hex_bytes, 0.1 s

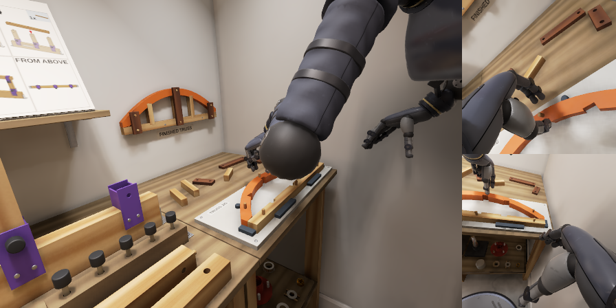R 445 196 631, -35 93 -15, -49 -4 87, 96, tips 15 -12 123, 21 106 124, 4 106 125, -13 107 122, -28 104 102. L 85 262 718, 1 100 -1, 78 -1 -62, 35, tips 14 -21 125, 23 -70 126, 5 -72 125, -10 -43 57, -22 -41 52. Camera 327, -2 28 96, 100 7 0

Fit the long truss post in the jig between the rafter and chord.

80080080080080080000080080080080080080080080080080080080080080080076271C7BA8018066979488027F280080D7FA80180D80880080781880C800800800
